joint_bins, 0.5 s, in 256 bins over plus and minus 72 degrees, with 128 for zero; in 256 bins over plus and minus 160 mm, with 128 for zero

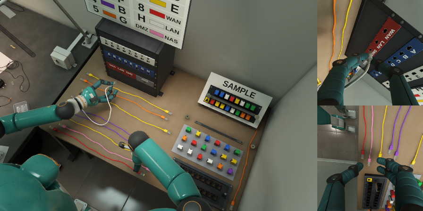R joints 96 75 -99 123 90 -66 56, 373 -244 119, 0 0 -100, 99 17 0, 31, tips 0 -25 145, 12 23 146, -12 23 147. L joints 38 27 -41 99 -16 -41 -91, 608 44 125, 92 -33 -23, 37 46 81, 12, tips 0 7 145, 12 -11 143, -12 -33 147. Torso joints 481. Base. Camera 159 -394 1171, 40 17 -90, 46 -89 3

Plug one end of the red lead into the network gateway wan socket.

118 131 119 133 111 139 146 62 128 128 128 128 128 128 128 128 128 137 123 129 111 129 134 129 0 128 128 128 128 128 128 128 128 128 128 128 128 128
